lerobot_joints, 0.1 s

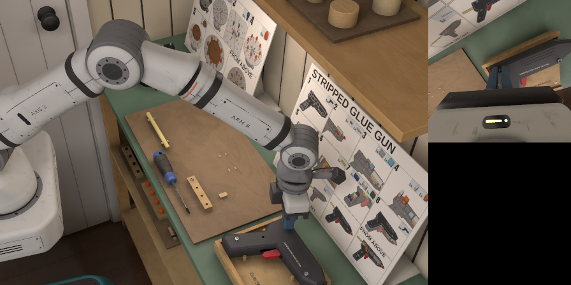R joints 24 47 78 0 56 167, 648 -256 75, 0 0 -100, -18 -98 0, 8. Torso joints 520. Base. Camera 290 -936 1035, 20 69 -69, 96 -27 0
{"j1.pos": 23.5, "j2.pos": 46.5, "j3.pos": 78.1, "j4.pos": 0.0, "j5.pos": 55.6, "j6.pos": 166.7, "grip.pos": 7, "t1.pos": 520.0, "forward.pos": 0.0, "left.pos": 0.0, "turn_left.pos": 0.0}

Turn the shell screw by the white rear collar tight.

{"j1.pos": 23.5, "j2.pos": 46.6, "j3.pos": 78.0, "j4.pos": 0.0, "j5.pos": 55.6, "j6.pos": 166.2, "grip.pos": 16, "t1.pos": 520.0, "forward.pos": 0.0, "left.pos": 0.0, "turn_left.pos": 0.0}
